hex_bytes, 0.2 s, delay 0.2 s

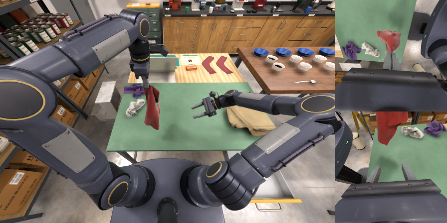R 168 582 400, -82 58 -3, -3 0 100, 60. L -97 348 394, 0 100 -1, 3 -1 -100, 2. Base. Head 0 55. Camera 1591, 0 82 57, 100 0 0

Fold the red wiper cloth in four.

800800800800800800739800800800800800800FA6800800800800800
